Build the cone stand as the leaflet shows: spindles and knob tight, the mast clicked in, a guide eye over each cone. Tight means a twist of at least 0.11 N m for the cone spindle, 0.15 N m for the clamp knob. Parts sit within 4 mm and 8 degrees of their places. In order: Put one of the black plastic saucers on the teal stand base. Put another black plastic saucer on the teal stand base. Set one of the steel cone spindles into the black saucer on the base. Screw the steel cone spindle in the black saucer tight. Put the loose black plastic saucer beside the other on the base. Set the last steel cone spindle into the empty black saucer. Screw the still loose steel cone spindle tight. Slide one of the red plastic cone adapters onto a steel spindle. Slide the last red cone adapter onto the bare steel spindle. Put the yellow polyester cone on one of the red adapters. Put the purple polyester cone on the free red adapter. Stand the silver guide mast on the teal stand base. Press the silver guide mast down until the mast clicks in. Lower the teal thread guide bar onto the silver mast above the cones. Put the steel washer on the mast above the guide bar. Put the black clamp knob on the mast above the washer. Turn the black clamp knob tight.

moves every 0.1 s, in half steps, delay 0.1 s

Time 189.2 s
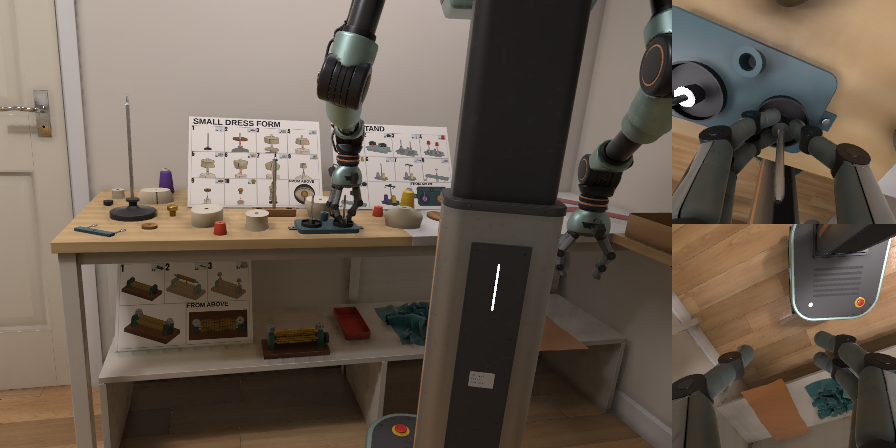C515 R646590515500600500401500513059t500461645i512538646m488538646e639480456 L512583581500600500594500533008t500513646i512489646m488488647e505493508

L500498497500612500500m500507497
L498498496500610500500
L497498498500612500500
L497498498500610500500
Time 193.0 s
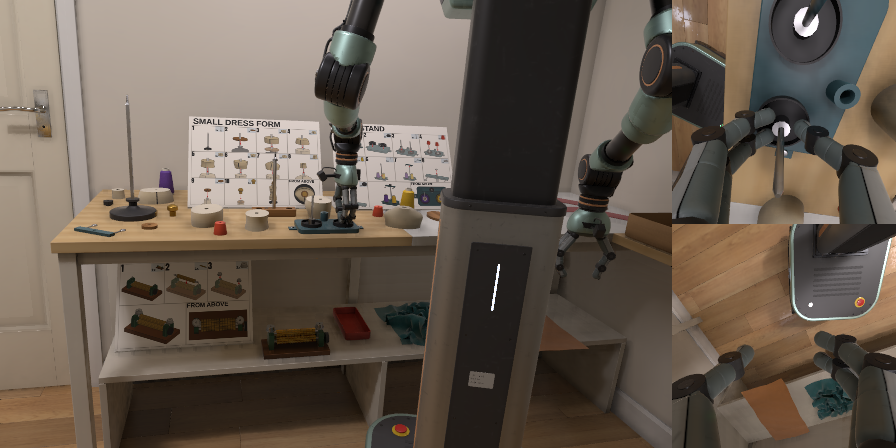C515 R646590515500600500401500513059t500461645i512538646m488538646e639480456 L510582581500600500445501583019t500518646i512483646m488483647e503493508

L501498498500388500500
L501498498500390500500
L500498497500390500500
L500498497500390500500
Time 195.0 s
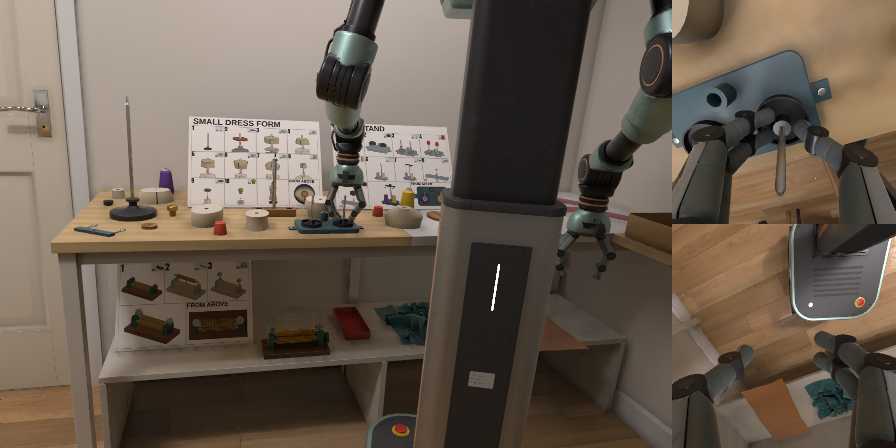C515 R646590515500600500401500513059t500461645i512538646m488538646e639480456 L512582581500600500600500505018t500518645i512483647m488483647e504493508

L499502502502390501500i500501500m500501500
L499504502500388500500
L499504502500388500500
L499500502500390500500t500498500i500502500m500502500
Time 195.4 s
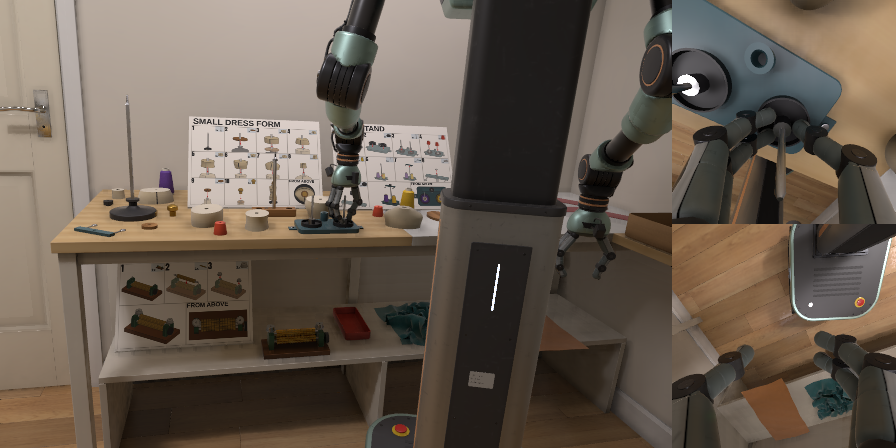C515 R646590515500600500401500513059t500461645i512538646m488538646e639480456 L511583581500600500564500577016t500517646i512484647m488484647e504493509

L500500500500424500500t500495500i500505500m500505500
L500498500500468500500t500495500i500505500m500505500
Lt500495500i500505500m500505500
Lt500500499i500506500m500500499
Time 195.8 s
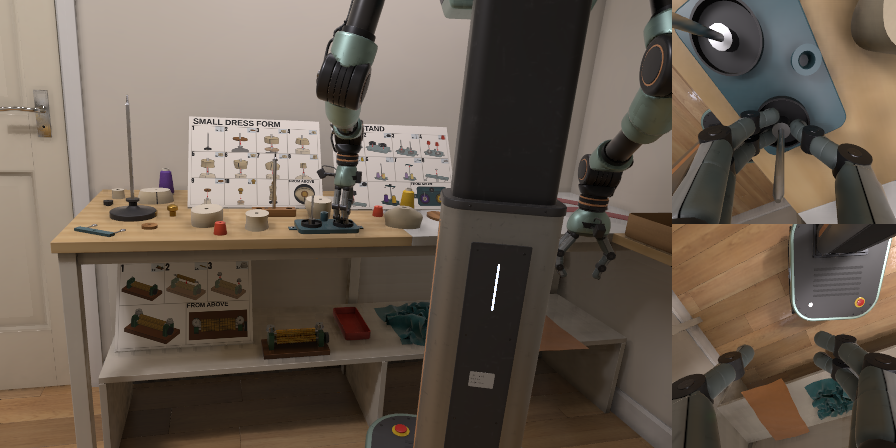C515 R646590515500600500401500513059t500461645i512538646m488538646e639480456 L511583581500600500533500594010t500514646i512488647m488486648e504493509

Lt500496498i500503499m500504498
Lt500492496i500505497m500507497
Lt500490496i500505497m500509497
L500498500500502500500t500492497i500504498m500507498
L501498498500534500500
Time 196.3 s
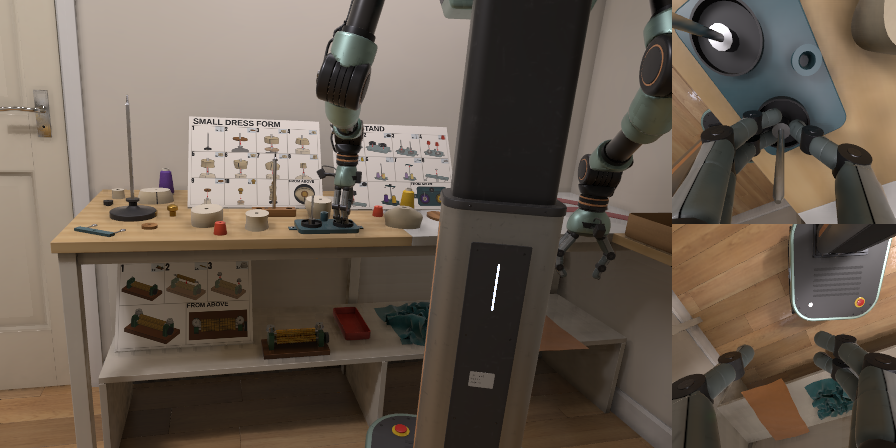C515 R646590515500600500401500513059t500461645i512538646m488538646e639480456 L511583581500600500534500594008t500513645i512490646m488487647e504493509

L501498498500578500500
L502498497500602500500
L502498497500608500500
L502498497500612500500t500491496i500505498m500507497
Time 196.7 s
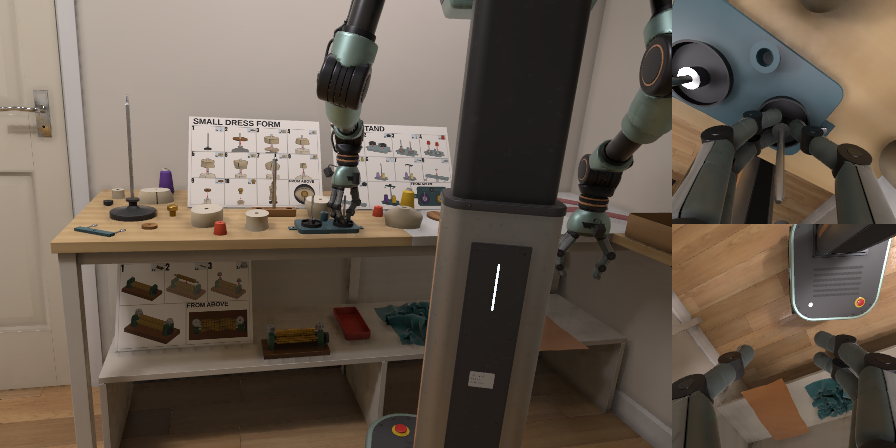C515 R646590515500600500401500513059t500461645i512538646m488538646e639480456 L511583581500600500586500551008t500513645i512490646m488488647e505493509

L501498496500610500500t500490496i500506498m500508497
L500498497500610500500t500489496
L500498497500612500500i500506497m500508497
L498498496500612500500
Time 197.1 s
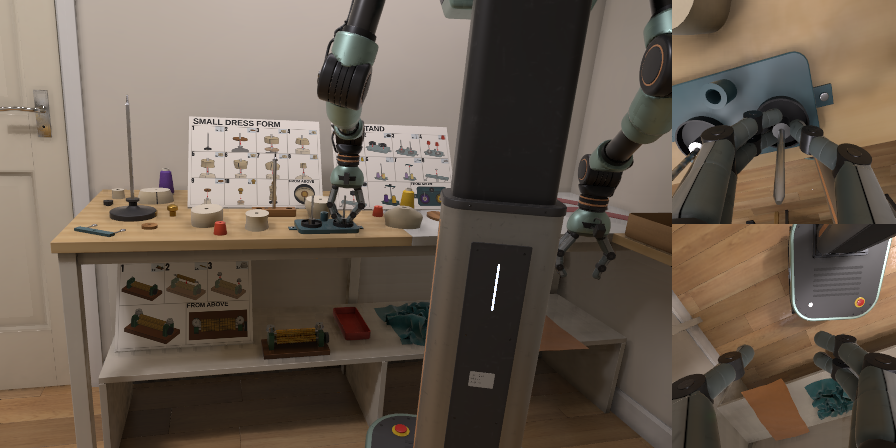C515 R646590515500600500401500513059t500461645i512538646m488538646e639480456 L512583580500600500596500470007t500513645i512490646m488488647e505493508

L498498496500610500500
L497498498500610500500
L497498498500608500500
L496498499500612500500
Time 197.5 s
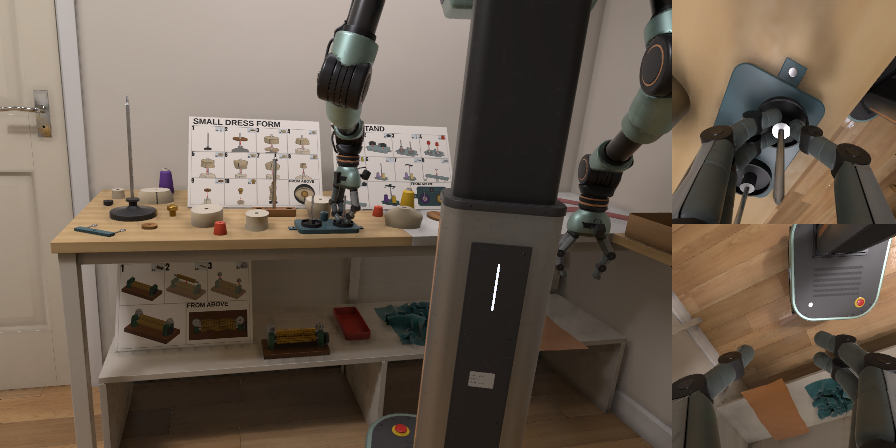C515 R646590515500600500401500513059t500461645i512538646m488538646e639480456 L511584580500600500543500410007t500513645i512490646m488488647e504493508

L496498499500612500500
L497498500500612500500
L496498502500610500500
L496498502500610500500
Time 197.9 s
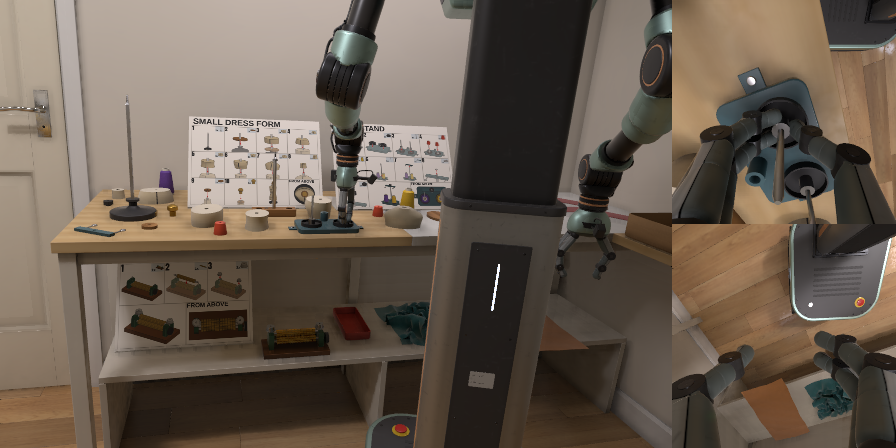C515 R646590515500600500401500513059t500461645i512538646m488538646e639480456 L511584580500600500462500407007t500512645i512489646m488488647e504493508

L496498502500610500500
L498498503500612500500
L498498503500612500500
L500498503500610500500
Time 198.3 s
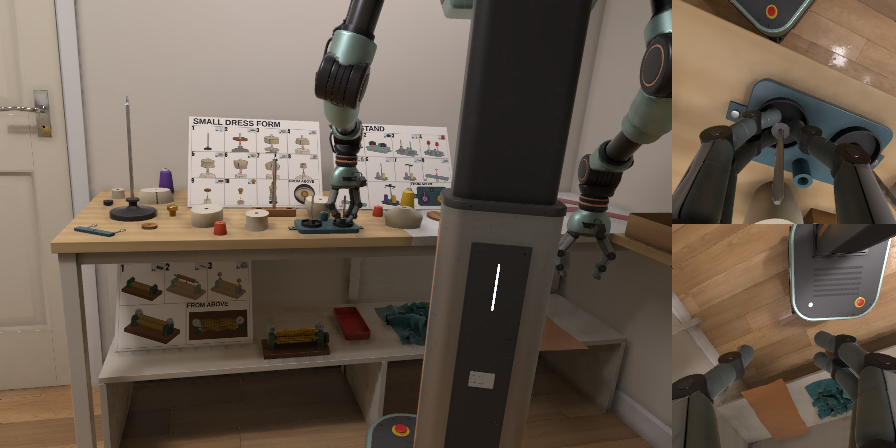C515 R646590515500600500401500513059t500461645i512538646m488538646e639480456 L510584580500600500406500466007t500512645i512489646m488488647e503493508

L500498503500610500500
L500498503500610500500
L500498503500610500500
L502498501500610500500
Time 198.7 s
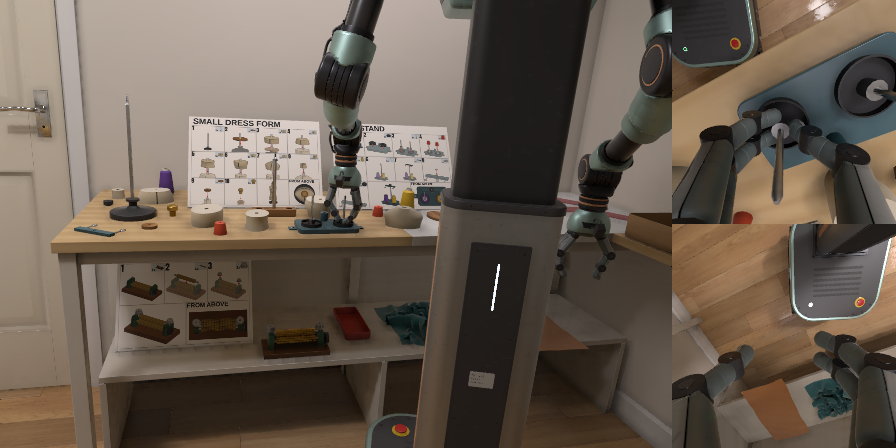C515 R646590515500600500401500513059t500461645i512538646m488538646e639480456 L510584581500600500411500546007t500512645i512489646m488488647e503493509

L502498501500610500500
L502498501500610500500
L503498500500610500500
L503498500500578500500
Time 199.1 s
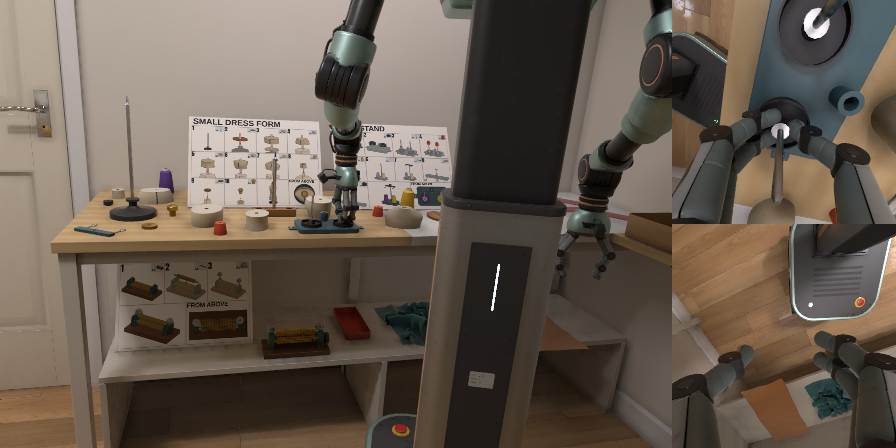C515 R646590515500600500401500513059t500461645i512538646m488538646e639480456 L511584581500600500474500597007t500512645i512489646m488488647e504493509

L501498498500534500500
hold
hold
hold
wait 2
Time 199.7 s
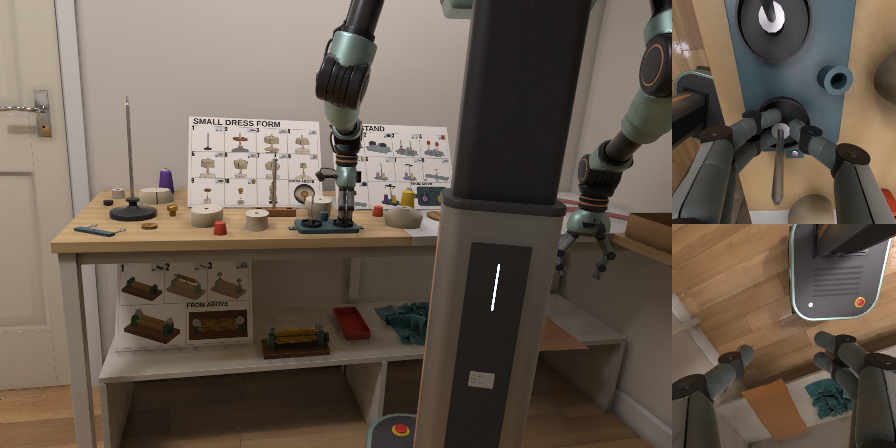C515 R646590515500600500401500513059t500461645i512538646m488538646e639480456 L511584581500600500489500599007t500512645i512489646m488488647e504493509

L500496497
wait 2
Lt500493497i500504499m500506498
Lt500498500i500501500m500501500
Lt500501500i500499500m500499500
Lt500502500i500498500m500497500
L501498498t500503499i500496499m500496499
Lt500503500i500495500m500496500
Lt500503499i500497500m500497500
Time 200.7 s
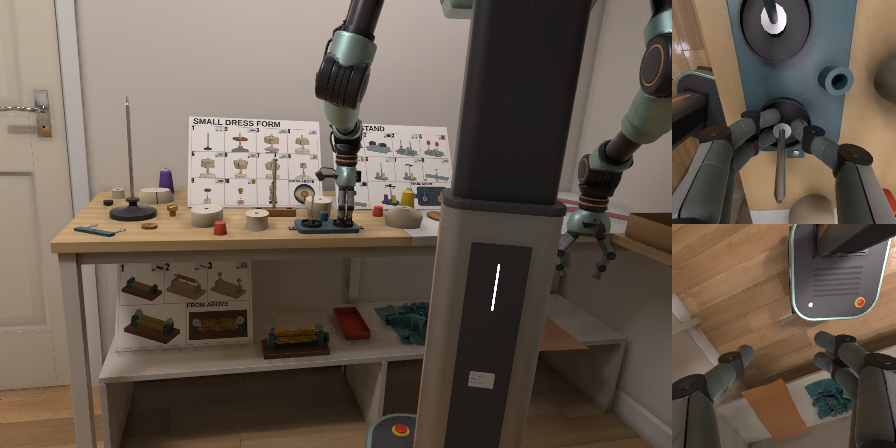C515 R646590515500600500401500513059t500461645i512538646m488538646e639480456 L511583581500600500489501599014t500516646i512487646m488485646e504493509

Li500498500
L500498500500486500500t500501500i500499500
L500496500500444500500
L498494499500404500500
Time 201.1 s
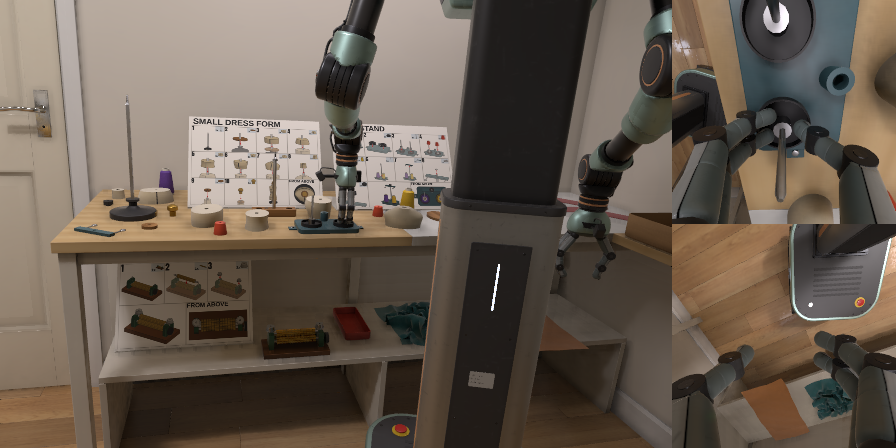C515 R646590515500600500401500513059t500461645i512538646m488538646e639480456 L511583581500600500480501598018t500518645i512484646m488483647e504493509

L498494499500386500500
L498496499500386500500i500499501
L500498497500386500500
L500498497500384500500
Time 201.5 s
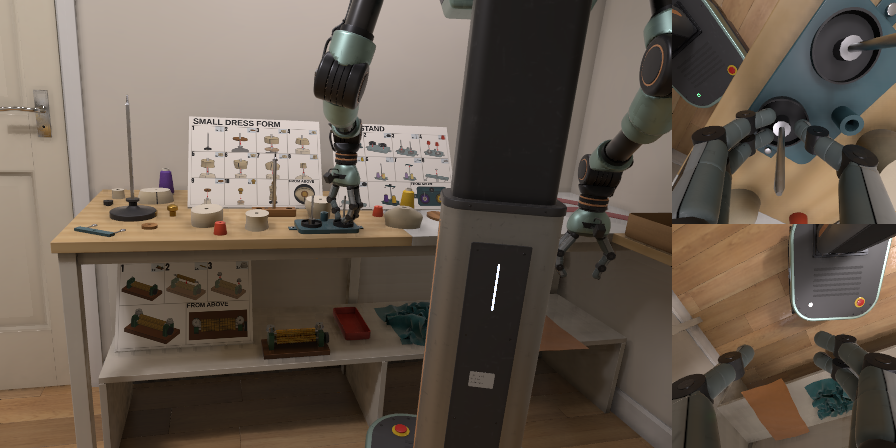C515 R646590515500600500401500513059t500461645i512538646m488538646e639480456 L510582580501600500414501551019t500518646i512483646m488482647e503492508

L500498497500384500500
L501500498500384500500
L501500498500388500500
L502500497500386500500
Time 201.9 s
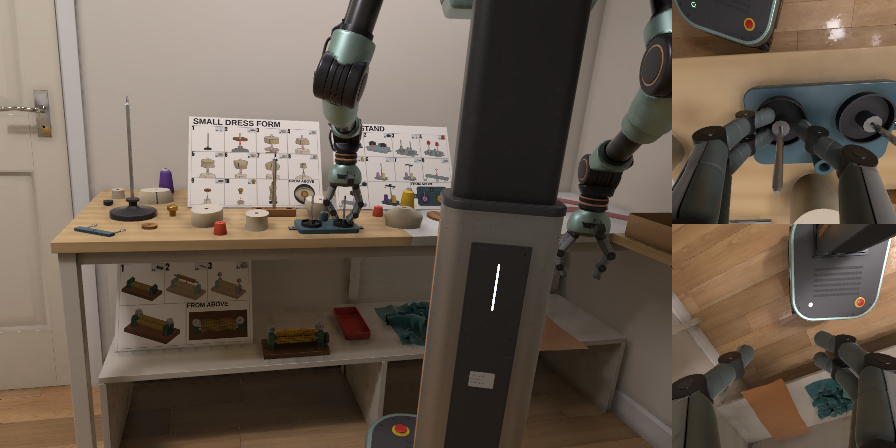C515 R646590515500600500401500513059t500461645i512538646m488538646e639480456 L510583580500600500406501467019t500518646i512483647m488482647e503492507

L502498497498386499500
L502498497498384499500t500499500i500501500m500502500
L503498500500384500500
L503500500500386500500
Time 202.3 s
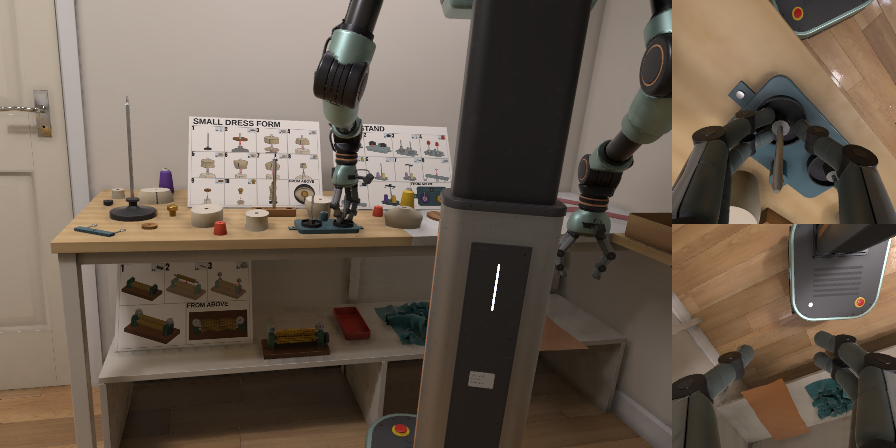C515 R646590515500600500401500513059t500461645i512538646m488538646e639480456 L511582580501600500463500407018t500518646i512483647m488483647e503492507

L503504500500386500500
L503506500500388500500
L502504501500384500500
L502500501500400500500t500495500i500505500m500505500
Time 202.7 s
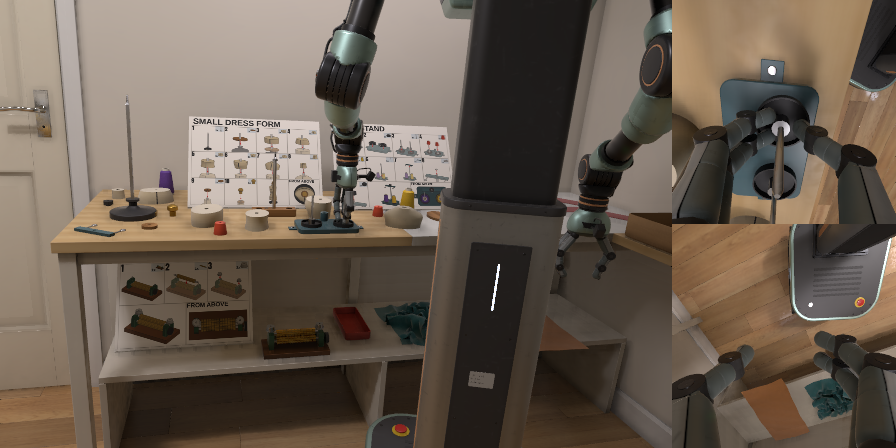C515 R646590515500600500401500513059t500461645i512538646m488538646e639480456 L511583580500600500547500412016t500517646i512484647m488484647e504493507

L502498501500444500500t500495500
L500498500500482500500t500495500i500506500m500505500
Lt500499500i500501500m500506500
Lt500496498i500503498m500503498
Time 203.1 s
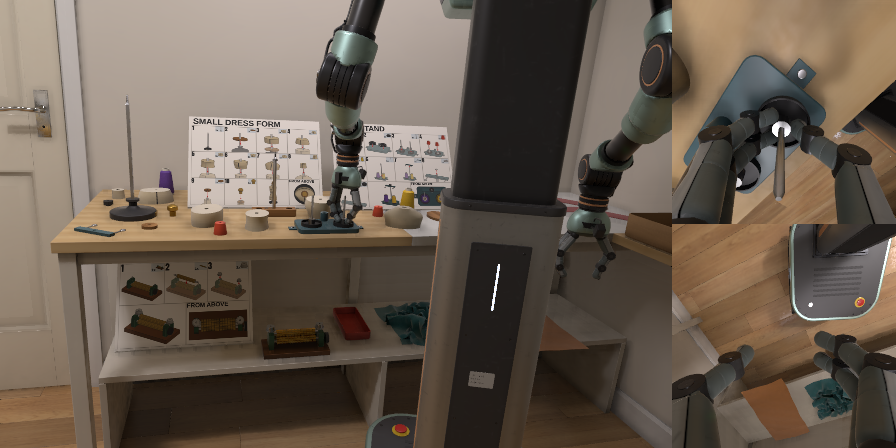C515 R646590515500600500401500513059t500461645i512538646m488538646e639480456 L511583580500600500575500434010t500514646i512487647m488488647e504493508

Lt500492496i500506497m500505497
Lt500488494i500509496m500507496
Lt500488495
hold
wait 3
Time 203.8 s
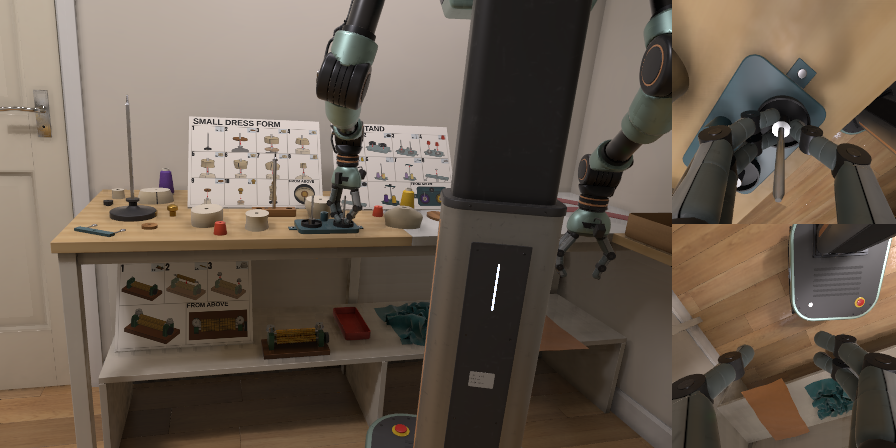C515 R646590515500600500401500513059t500461645i512538646m488538646e639480456 L511584580500600500575500434007t500513645i512488646m488489646e504493507

L500496503
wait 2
L499496502500542500500t500486494i500511496m500509497
L499496502500582500500t500477488i500518492m500516493
L499496502500596500500t500470482i500524488m500522489
L499496502500598500500t500470481
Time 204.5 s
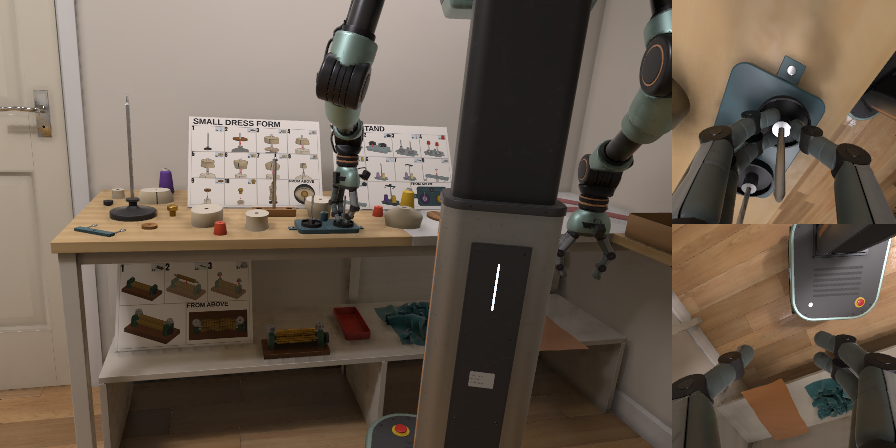C515 R646590515500600500401500513059t500461645i512538646m488538646e639480456 L511584580500600500544500410006t500512645i512489646m488491646e504493508

L499496502500598500500t500470481i500524488
L499496502500598500500
L499494502501598498500
L499494502501600498500
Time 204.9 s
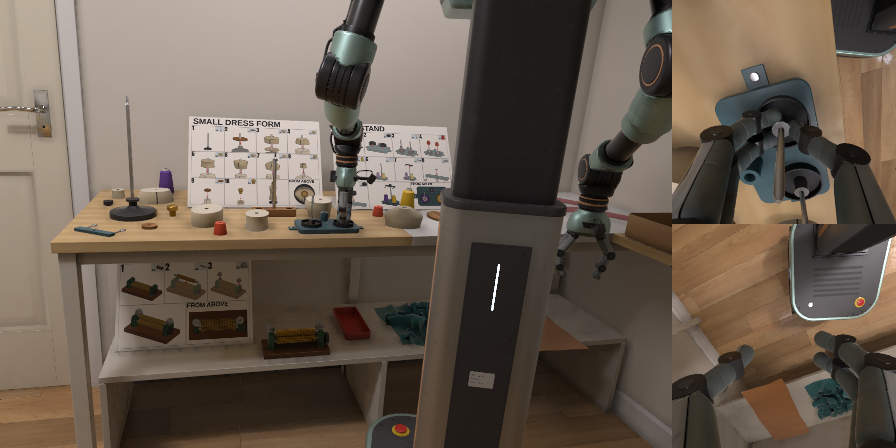C515 R646590515500600500401500513059t500461645i512538646m488538646e639480456 L511584580500600500471500404004t500512645i512489646m488491646e503493508

L499496502500598500500
L500496500500596500500
L500494500500584500500
L500494500500572500500
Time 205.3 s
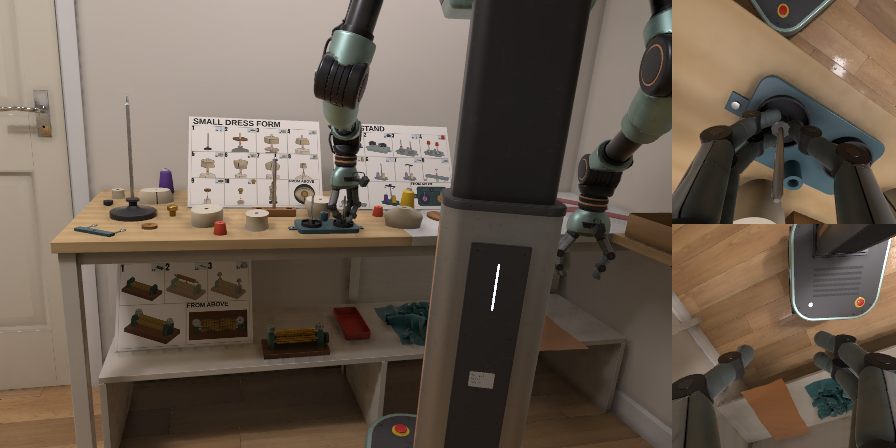C515 R646590515500600500401500513059t500461645i512538646m488538646e639480456 L510584580501600500415501447004t500511645i512489646m488491646e503493508

L500496500500566503500
L500496500500566503500
L500494500500564500500
L500496500500564500500
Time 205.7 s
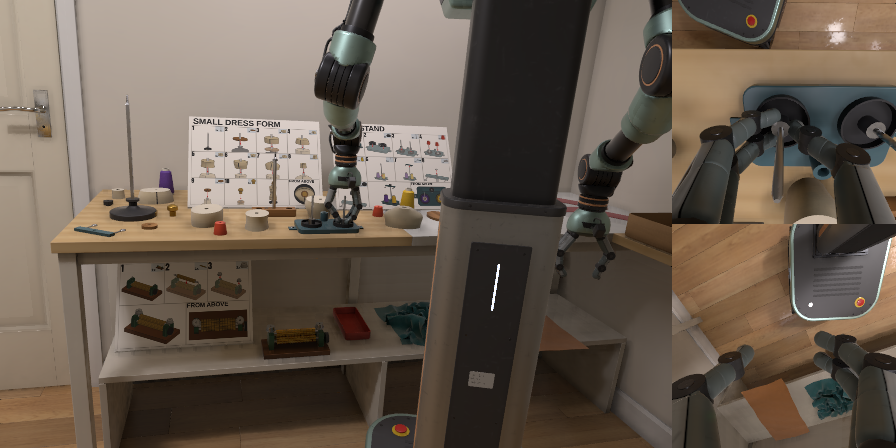C515 R646590515500600500401500513059t500461645i512538646m488538646e639480456 L510584581500600500400500494005t500511645i512489646m488491646e503493509

L500496500500564500500
L501494498500562500500
L501496498500540503500
L500496497t500471482i500527486m500519490
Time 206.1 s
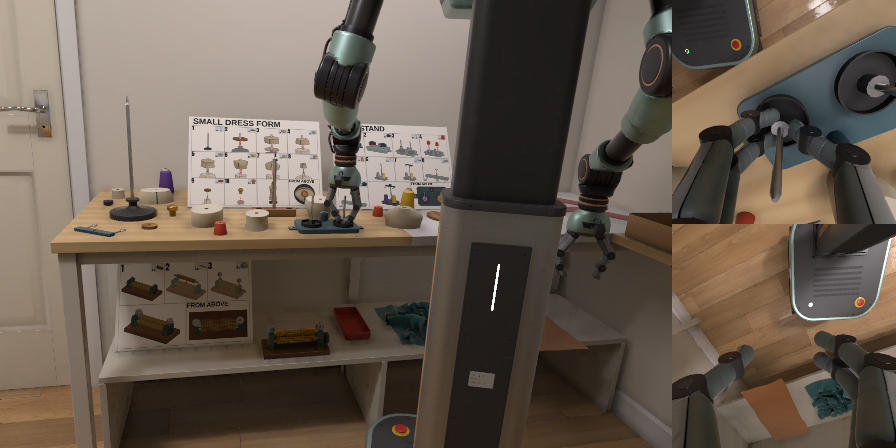C515 R646590515500600500401500513059t500461645i512538646m488538646e639480456 L510584581501600500407501538004t500511644i512487647m488492646e504493509

hold
hold
Lt500485493i500515494m500509496
Lt500499500i500501500m500501500
Lt500502500i500499500m500499500
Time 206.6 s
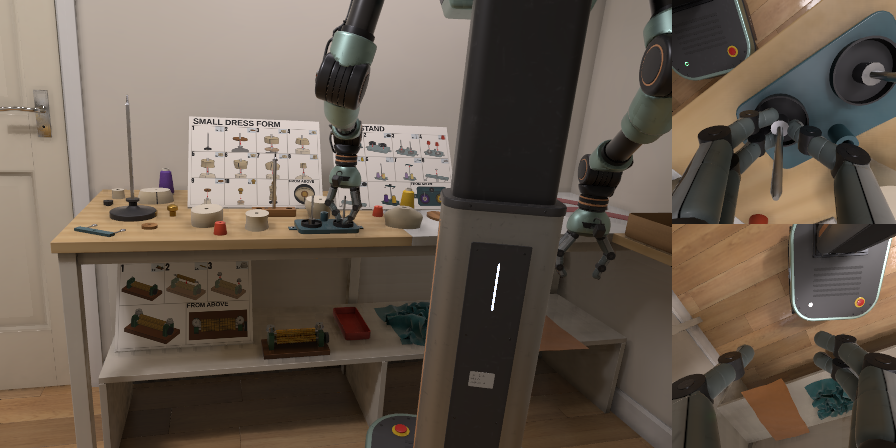C515 R646590515500600500401500513059t500461645i512538646m488538646e639480456 L510584581500600500408500540006t500511645i512486647m488492646e504493509

Lt500503500i500498500m500498500
Lt500503499i500498499m500497499
Lt500505500i500497499m500492499
Li500497499m500491499
Lt500504501m500491500
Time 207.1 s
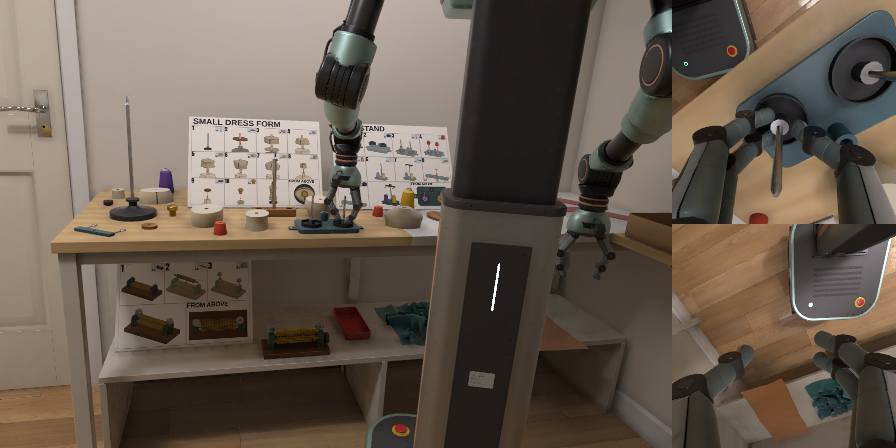C515 R646590515500600500401500513059t500461645i512538646m488538646e639480456 L510583581500600500409500540015t500516644i512482647m488486646e504493509

Li500499500
Lt500504501i500501500m500499501
hold
Lt500505501
Lt500505502
Lt500505502m500499501
Lt500506502
L500498500
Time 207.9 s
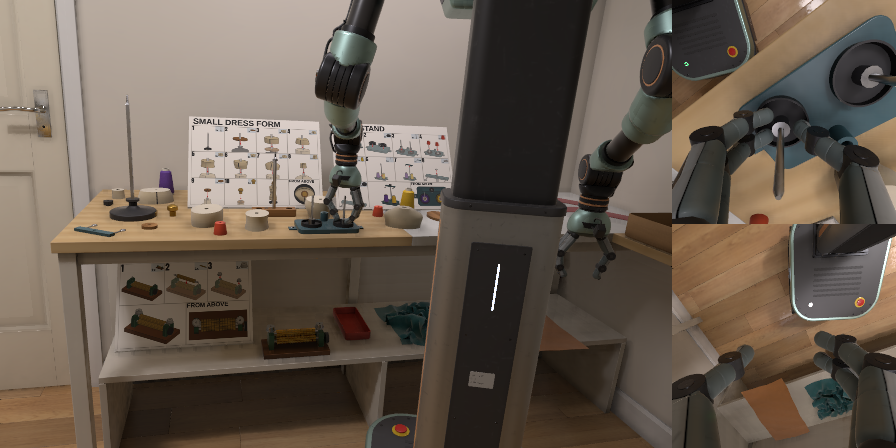C515 R646590515500600500401500513059t500461645i512538646m488538646e639480456 L510583581500600500408500540019t500518645i512482646m488482647e504493508

L500492500
L499482502t500506502
L499468502
L501448498t500501500
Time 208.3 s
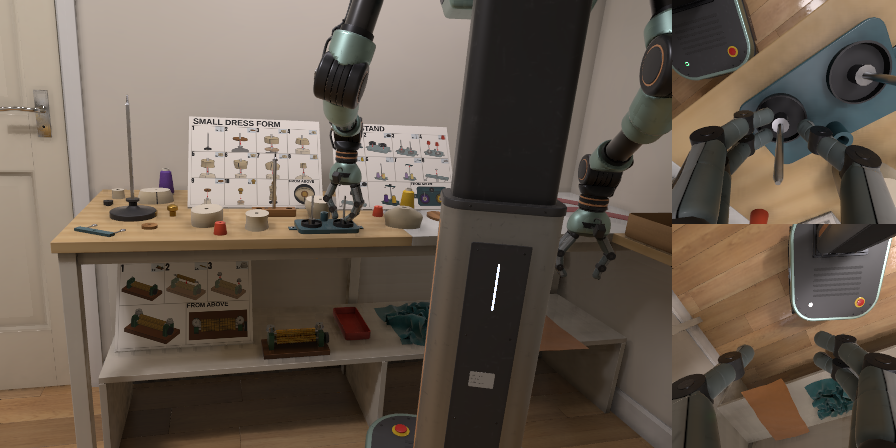C515 R646590515500600500401500513059t500461645i512538646m488538646e639480456 L510579581500600500408500540025t500523647i512482646m488481647e502492507

L501424498t500497499
L490416490498498499500t500505498i500491500m500492499
L475420473498494499500t500508499i500488500m500489499
L458446452500492500500
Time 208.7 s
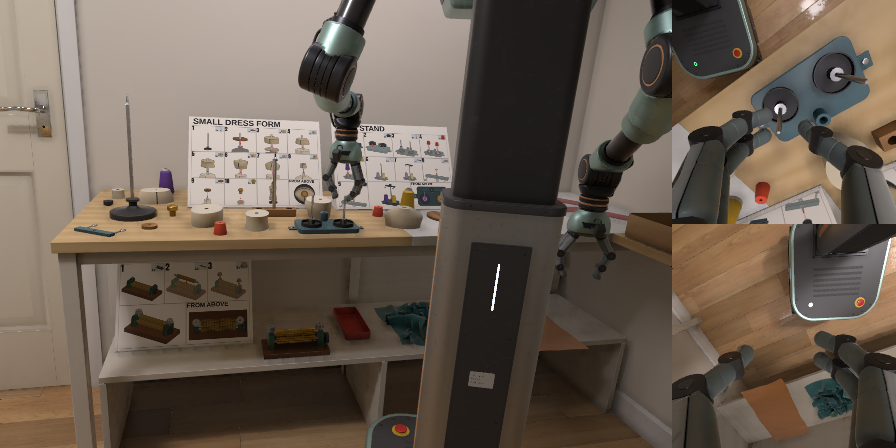C515 R646590515500600500401500513059t500461645i512538646m488538646e639480456 L508563578500600500408500538034t500526645i512476646m488476646e492487503

L439480432500490500500m500494500
L425504424498488499500
L420514427500488497500
L412516437500486500500
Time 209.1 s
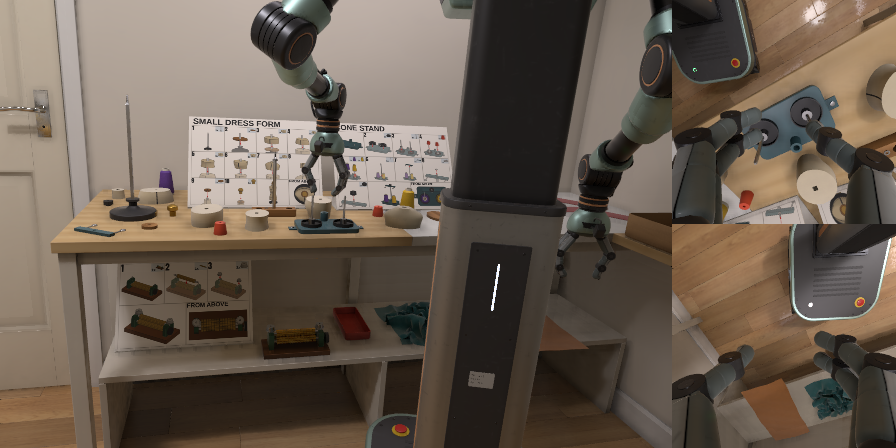C515 R646590515500600500401500513059t500461645i512538646m488538646e639480456 L492562563500600500405501530044t500531645i512470646m488470646e469468496

L406516452500486500500
L400516465500488500500
L396516480500488500500
L391516494500488500500
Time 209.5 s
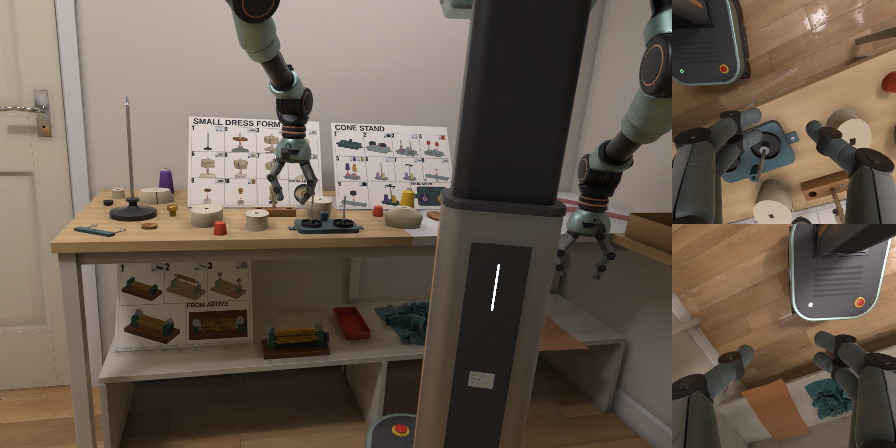C515 R646590515500600500401500513059t500461645i512538646m488538646e639480456 L470565555501600500402501521044t500531645i512470646m488470646e455451501

L393514508500488500500
L392514515500488500500
L397514519502488501500
L402514512500488503500
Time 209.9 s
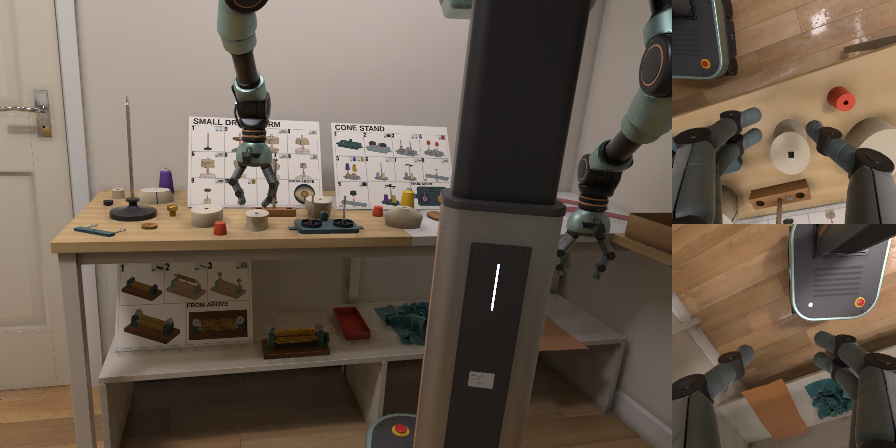C515 R646590515500600500401500513059t500461645i512538646m488538646e639480456 L447569558501600500401501512044t500531645i512470646m488470646e453450507

L412512503499490502500
L434508497499492502500
L456506494502494501500
L475502493
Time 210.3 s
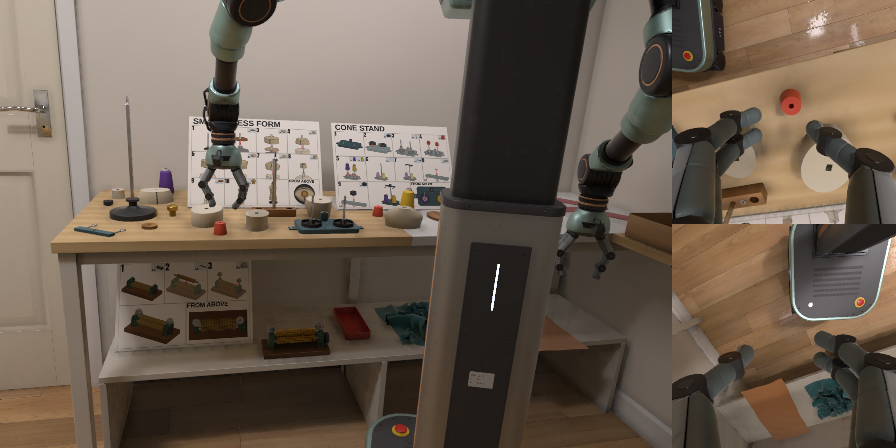C515 R646590515500600500401500513059t500461645i512538646m488538646e639480456 L431572558501600500400501505044t500531645i512470646m488470646e455455510

hold
L500498500499500502500
hold
hold
